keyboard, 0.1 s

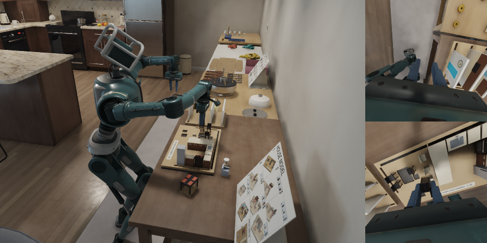R 119 690 1349, -1 100 0, -33 0 -95, 24. L -53 667 1798, -1 100 1, 96 1 -27, 30. Base. Camera 855, 1 46 89, 100 -1 0

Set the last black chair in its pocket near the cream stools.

R> f11 w14 q2 x6
